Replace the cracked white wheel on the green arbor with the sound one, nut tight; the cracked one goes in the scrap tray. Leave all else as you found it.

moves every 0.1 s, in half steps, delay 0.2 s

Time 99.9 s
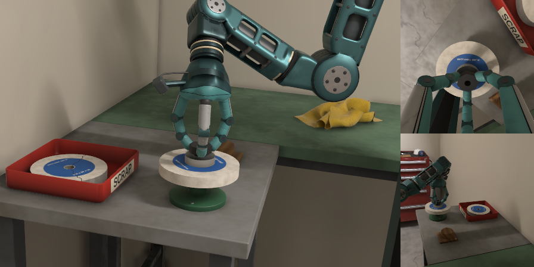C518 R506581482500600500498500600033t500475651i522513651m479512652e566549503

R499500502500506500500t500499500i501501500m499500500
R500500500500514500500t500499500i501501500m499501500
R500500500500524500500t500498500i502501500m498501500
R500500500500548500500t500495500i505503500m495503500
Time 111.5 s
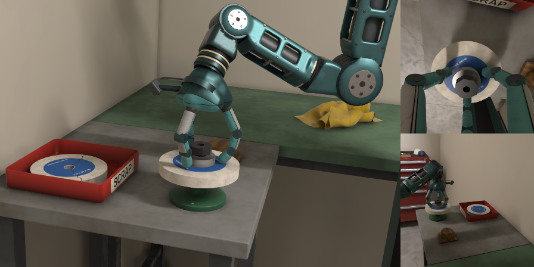C518 R506585482500600500557500582067t500457652i536521652m464521652e578550503

R498488499
R500482500t500501500i499500500
R500482500
R500484500
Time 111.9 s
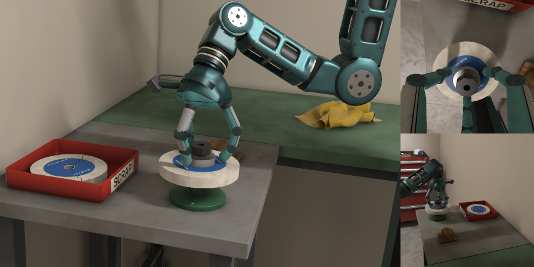C518 R506583482500600500557500582069t500457653i537521653m463521652e577550503

hold
hold
hold
R500500500500498500500t500506500i495497500m504497500
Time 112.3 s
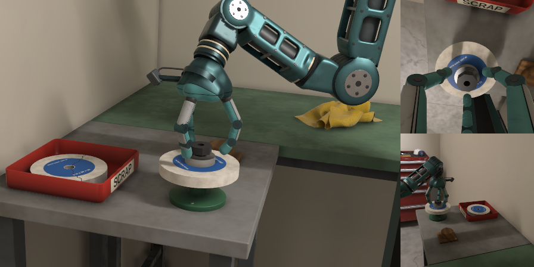C518 R506581482500600500557500582068t500458653i537521653m463521652e576550503

R500500500500496500500
R500500500500494500500
R500500500500494500500t500503499i496498499m504498499
R500500500500488500500t500501500i499499500m502499500
R500500500500478500500
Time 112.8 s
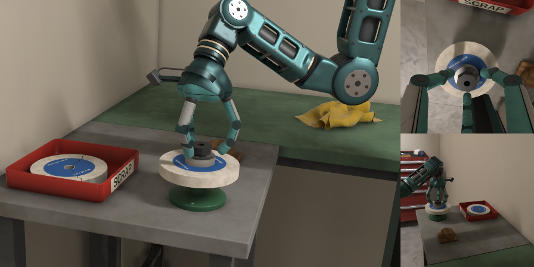C518 R506581482500600500555500584059t500463653i532519653m467519653e576550503

R500500500500458500500
R500500500500440500500t500503500i497498500m502499500
R498500499500432500500t500509500i492496500m507496500
R498500499500436500500t500513500i489494500m510494500
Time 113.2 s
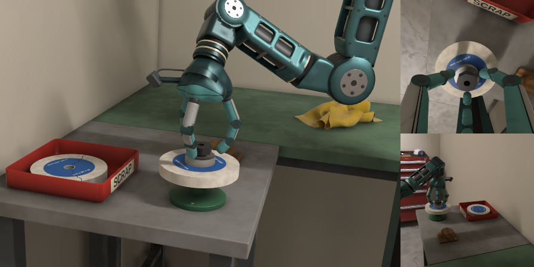C518 R506581482500600500534500594056t500464653i531518653m469518652e571549503

R500500500501460498500t500512500i489494500m510494500
Rt500503500i495497500m504497500
Rt500503499i497498499
Rt500513494i485492492m514492493
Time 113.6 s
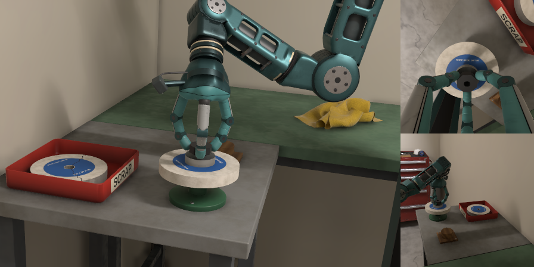C518 R505581482499600500498500600037t500474654i523513653m476514653e566549503

R502500501500502500500t500522490i475485485m524486487
R502500501500514500500t500525487i471483481m528484483
R502498501500528500500t500526487i470482481m529483482
R502498501500546500500t500527486i469482479m531482480
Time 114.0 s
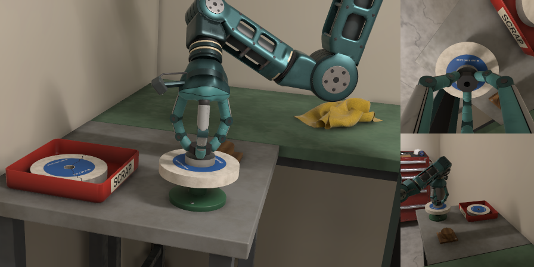C518 R505581482500600500499500600034t500475653i521512652m478513652e566549503

R502498501500560500500t500528486i468481478m532481479
R504498501500566500500
R504498501500566500500
R502498501500566500500
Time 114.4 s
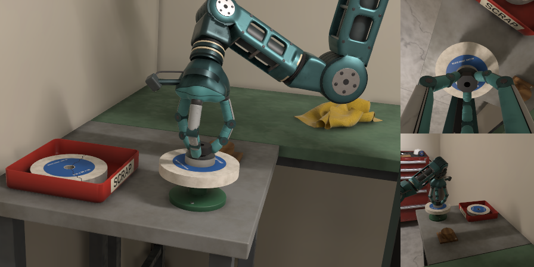C518 R505581482500600500533500594033t500476652i521512652m478513652e571549503

R502498501499568502500
R504498501501568503500
R502498501502562501500
R503498499500540500500
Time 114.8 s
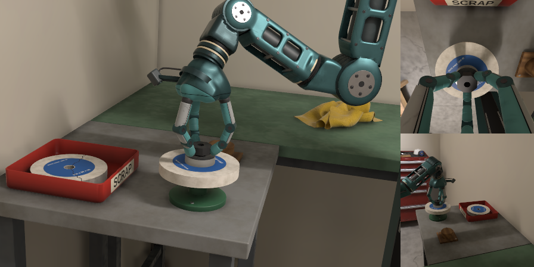C518 R505581482500600500573500568033t500476652i521512652m478513652e577550503

hold
hold
hold
R503496499t500514494i483490492m517490492
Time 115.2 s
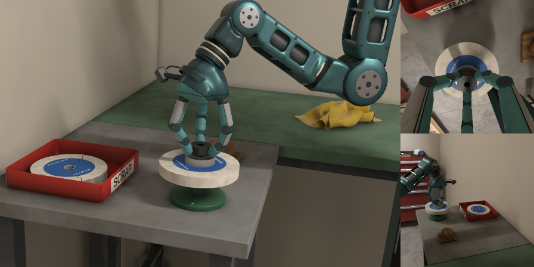C518 R505581482500600500587500549033t500476652i521512652m478513652e580550503

R503496499500496500500t500499500i499500500m501500500
Ri501500500m499500500
R503498499500494500500t500499500i501501500m499501500
R500498500500486500500t500499499i501501499m499501499
R500498500500476500500t500498499i501501499m498501499
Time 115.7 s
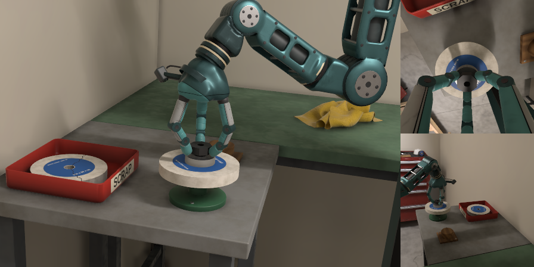C518 R505581482500600500586500552038t500473653i523513653m476514653e580550503

R500500500500452500500t500494499i506503499m495503500
R502500501500428500500t500493500i505503500
R500500500500416500500t500496500
R498500499500412500500t500503500i498499500m502499500
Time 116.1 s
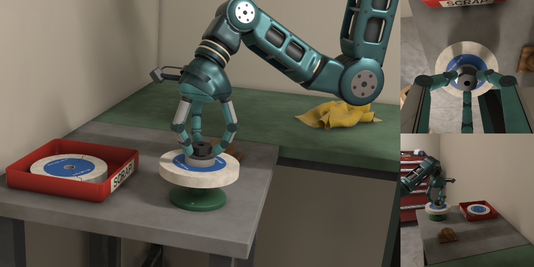C518 R506581482500600500569499572045t500469652i526515652m473515652e578550503

R497500501498412499500t500510500i492495500m508495500
R497498501498418499500t500511500i490494500m510494500
R500498500500450500500t500502499i497498499m503498499
R500500500500482500500t500510496i488493494m513493494
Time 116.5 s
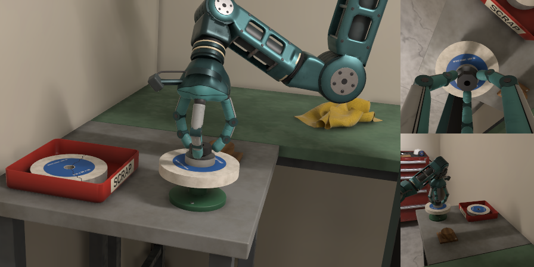C518 R505581482500600500505500600037t500472653i523513653m477513653e567549503

Rt500520490i476486485m525486485
Rt500526487i469482479m531482479
hold
Rt500524488m529483481
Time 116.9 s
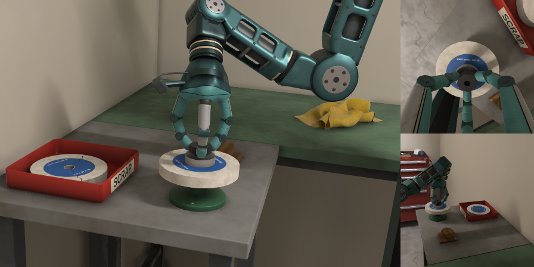C518 R506581482500600500497500600034t500474651i522513651m478512651e566549503

R499498502500508500500t500523488
R499498502500520500500
R499498502500536500500
R499498502500554500500
R499498502500564500500
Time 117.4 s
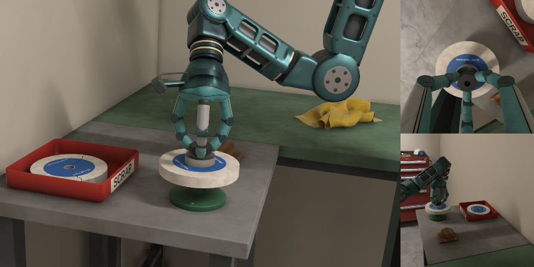C518 R506581482500600500504500600033t500475651i522512651m479512651e567549503

R499498502500566500500
R499496502502566501500
R499496502502566501500
R499498502499564502500
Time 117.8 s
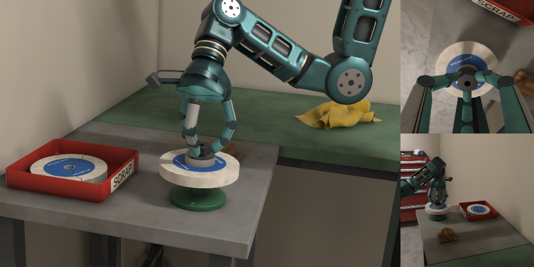C518 R506581482501600500550500587033t500475651i522512651m479512651e575550503

R499496502499564502500
R499496502500552500500
R499496502500526500500
hold
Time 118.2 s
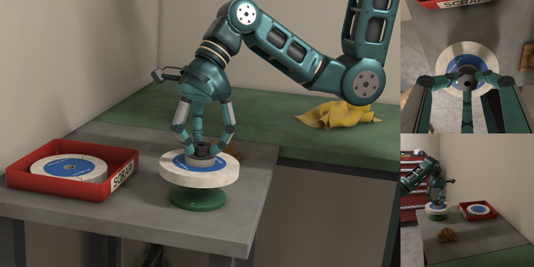C518 R506581482500600500581500559033t500475651i522512651m479512651e579550503

hold
R501496503502462501500
R501496503500422500500
R499496502500402500500
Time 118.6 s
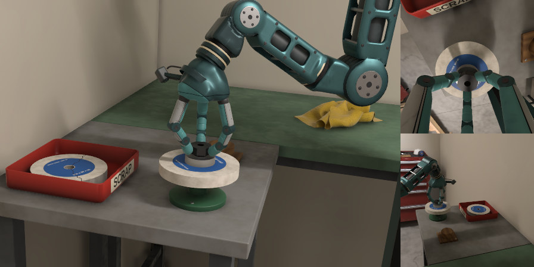C518 R506581482500600500587500550033t500475651i522512651m479512651e580550503

R499496502500398500500
R499496502500398500500
R499496502498406499500
R499496502498438499500
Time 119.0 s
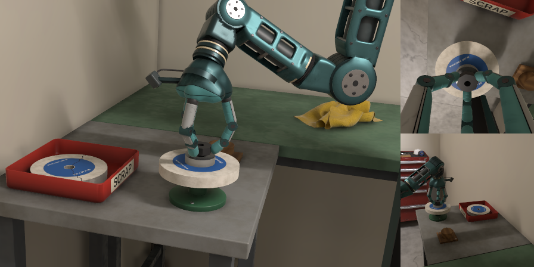C518 R506581482500600501542499591033t500475651i522512651m479512651e573550503

hold
hold
hold
R499496502500500500500t500512495i484490492m516491492
